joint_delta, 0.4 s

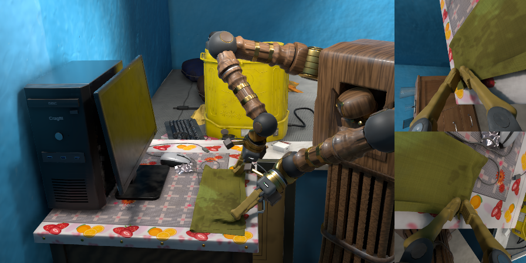R joints 112 32 39 127 -103 -78 132, 350 -281 28, 6 -49 -87, -66 -67 34, 1. L joints 89 -3 55 92 19 69 -115, 534 -90 28, 84 -20 -50, -53 -49 -69, 1. Torso joints 323. Camera 1169 595 645, -56 -74 -37, -79 61 -4

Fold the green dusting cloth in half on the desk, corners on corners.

R500500500500500500500499 L500500500500500500499499
